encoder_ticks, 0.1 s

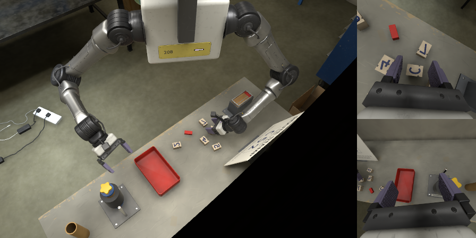R joints -7 51 -5 122 -112 53 -23, 433 -297 318, 53 56 -64, 72 -69 0, 94. L joints 7 45 -65 102 -100 58 -96, 175 151 63, -43 -57 -70, -79 61 -1, 60. Torso joints 551. Base. Camera 844 -114 1251, -52 6 -85, 11 99 0
1972,2630,1991,3440,778,2646,1789,94,2132,2565,1309,3205,906,2704,955,60,551,0,0,2048

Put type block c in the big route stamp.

1972,2630,1991,3440,778,2646,1789,94,2130,2547,1306,3165,911,2696,928,60,551,0,0,2048
